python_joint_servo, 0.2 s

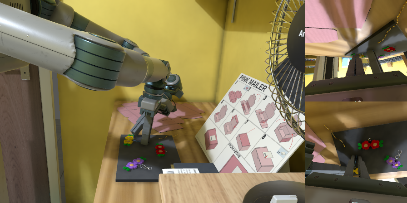R joints 74 0 -97 79 -98 81 83, 534 121 22, -12 1 -99, -5 -100 0, 14. L joints 57 46 -82 87 -56 73 81, 486 161 33, -45 -67 -59, 83 -56 0, 2. Torso joints 750. Base. Camera 677 -667 416, -15 94 -30, 98 17 5
right.servo_j([1.293, -0.003, -1.689, 1.384, -1.708, 1.416, 1.453])
right.gripper.move(0.014)
left.servo_j([1.003, 0.805, -1.431, 1.517, -0.972, 1.282, 1.418])
left.gripper.move(0.002)
torso.move(0.750)
base.move(0.000, 0.000, 0.000)

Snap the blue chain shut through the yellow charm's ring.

right.servo_j([1.288, 0.000, -1.687, 1.382, -1.705, 1.412, 1.446])
right.gripper.move(0.011)
left.gripper.move(0.000)
